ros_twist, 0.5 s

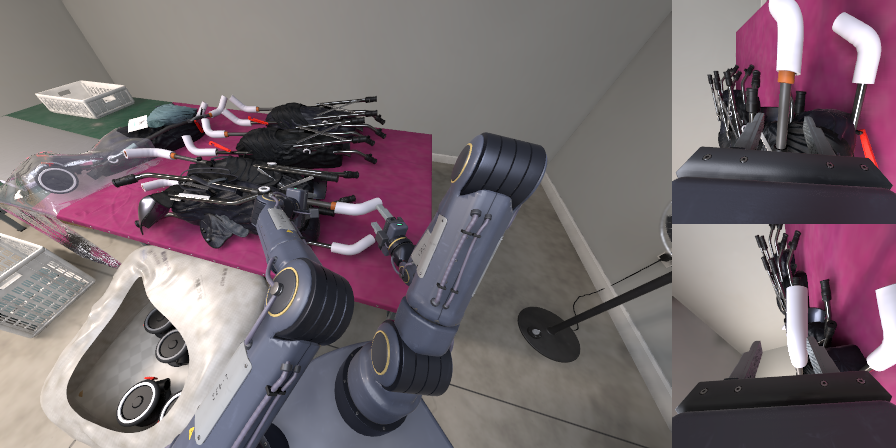R 418 -401 985, 98 -18 -10, -7 16 -98, 62. L 562 -233 995, 46 -68 -57, -42 40 -82, 54. Camera 41 -40 1506, 59 -32 -74, -48 -88 0

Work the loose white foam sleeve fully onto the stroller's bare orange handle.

right_twist: {linear: {x: -0.003, y: 0.000, z: 0.002}, angular: {x: 0.00, y: 0.00, z: 0.00}}
right_gripper: {position: 0.062}
left_twist: {linear: {x: -0.011, y: 0.020, z: 0.015}, angular: {x: 0.00, y: 0.00, z: 0.00}}
left_gripper: {position: 0.054}
